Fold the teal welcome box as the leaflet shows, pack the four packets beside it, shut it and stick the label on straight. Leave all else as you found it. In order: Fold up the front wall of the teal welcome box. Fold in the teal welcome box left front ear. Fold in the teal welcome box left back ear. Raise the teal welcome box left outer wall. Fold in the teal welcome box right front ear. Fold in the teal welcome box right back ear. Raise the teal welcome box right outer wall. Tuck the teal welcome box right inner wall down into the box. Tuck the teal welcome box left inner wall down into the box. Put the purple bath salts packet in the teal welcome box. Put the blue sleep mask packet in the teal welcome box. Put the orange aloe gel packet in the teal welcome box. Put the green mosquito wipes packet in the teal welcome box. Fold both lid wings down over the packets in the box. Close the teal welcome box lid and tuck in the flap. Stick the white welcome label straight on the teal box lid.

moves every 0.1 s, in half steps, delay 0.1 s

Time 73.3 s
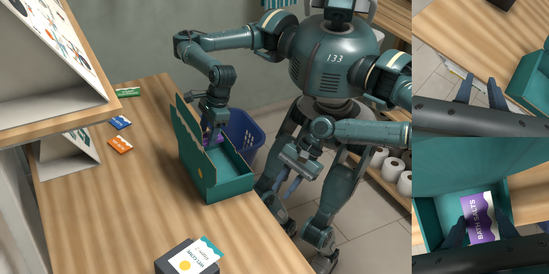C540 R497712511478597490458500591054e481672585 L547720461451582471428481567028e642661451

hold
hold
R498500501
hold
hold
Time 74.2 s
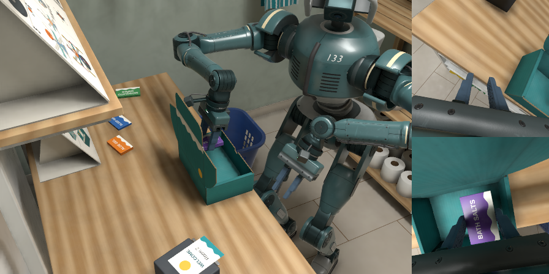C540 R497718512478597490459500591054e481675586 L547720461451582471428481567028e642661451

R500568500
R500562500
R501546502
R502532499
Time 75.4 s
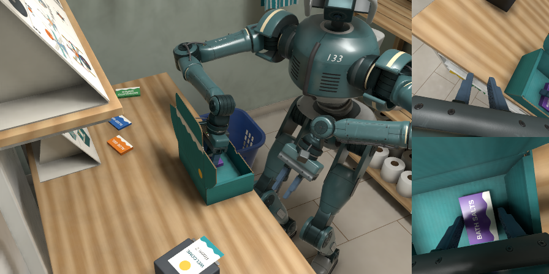C540 R496738512478597490460500591066e481684587 L547720461451582471428481567028e642661451

hold
R500456500
R500408500
R498388501500502500500
R497398511502504499515
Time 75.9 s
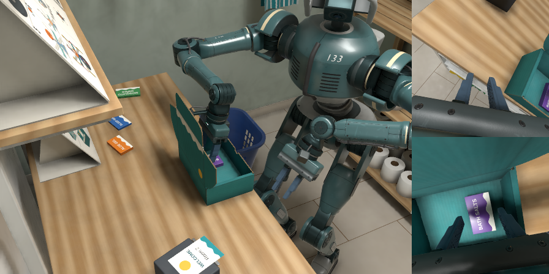C540 R496725512478597490460501591066e480680587 L547720461451582471428481567028e642661451

R485424544502514499500
R474456584500528500500e485468571
R465476609500538500500e486466598
R456480618500544500500
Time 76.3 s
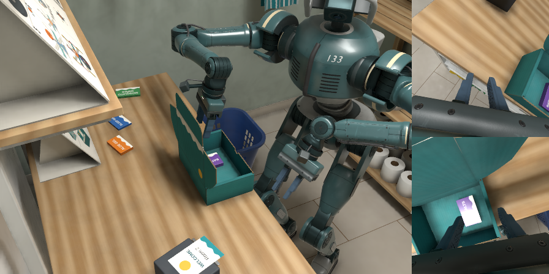C540 R493710525477597493474501596066e479671594 L547721461451582471428481567028e643661451

R444482617500550500500
R433486612502556499500
R416494598503558501500
R401502582503556501500
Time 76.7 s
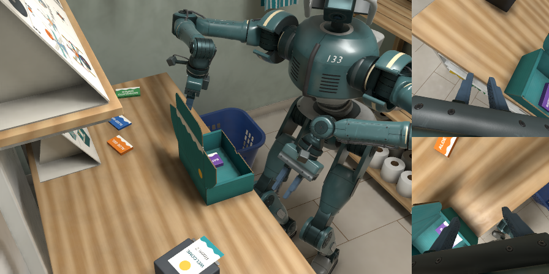C540 R479707550476597502513501599081e478669618 L547720461451582471428481567028e643661451

R391514564502550499500
R384524550500546500500
R380532538501540502500
R379536528501534502500e496506488
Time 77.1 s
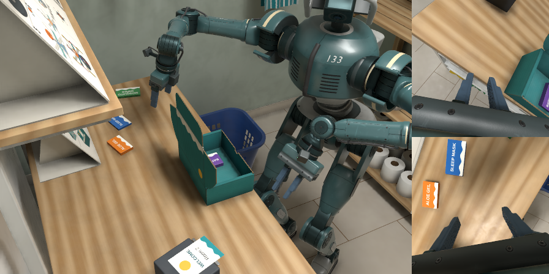C540 R455710563480597511549500587081e480671629 L547720461451582471428481567028e643661451

R380540520501530502500e492500468
R380544518501528502500
R381544515502526504500
R390542510502522504500
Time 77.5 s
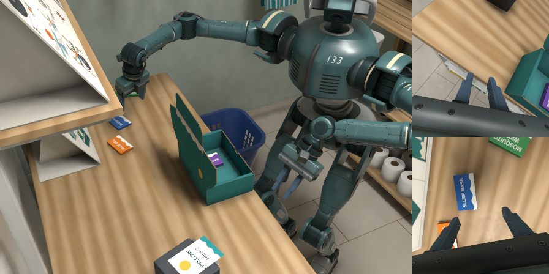C540 R428719568484597516568499573081e479673623 L547720461451582471428481567028e643662451

R431528507501512502500
R476510501
hold
hold
